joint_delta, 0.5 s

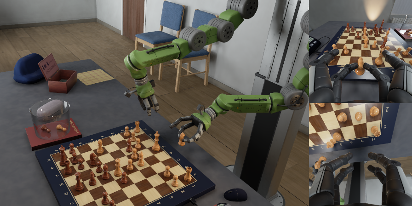R joints -1 50 20 15 49 -129 145, 607 -178 181, -31 5 -95, -13 -99 0, 36, tips 18 -26 147, 18 26 146, -18 26 146, -18 -26 146. L joints -38 -17 25 76 105 48 -30, 563 11 131, 93 2 -37, 2 -100 0, 104, tips 18 60 146, 18 -60 147, -18 -12 144, -18 13 144. Torso joints 778. Camera 1260 787 838, -51 -72 -47, -83 55 5

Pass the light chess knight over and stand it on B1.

R500498502500500500501501t500500500i500500500m500500500r500501500 L629496508485574392459501t500500500i500500500m500509497r500491497
